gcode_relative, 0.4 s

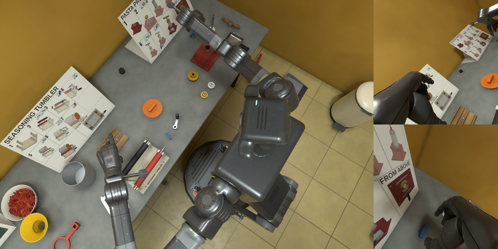R 594 -498 87, 12 -1 -99, -7 -100 0, 33, tips 15 13 125, 15 80 125, 6 43 74, -10 40 66, -22 39 59. L 452 258 243, 38 -26 -89, -74 49 -46, 72, tips 15 12 123, 15 -105 124, 6 -44 75, -10 -40 66, -21 -39 60. Base. Camera 101 255 1225, 17 -23 -96, -82 -57 -1

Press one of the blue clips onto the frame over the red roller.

T1 G91 G1 X-0.9 Y-1.1 Z-21.1 A0.0 B0.0 C0.0 S33.6
T2 G91 G1 X0.0 Y0.0 Z0.0 A0.0 B0.0 C0.0 S71.7
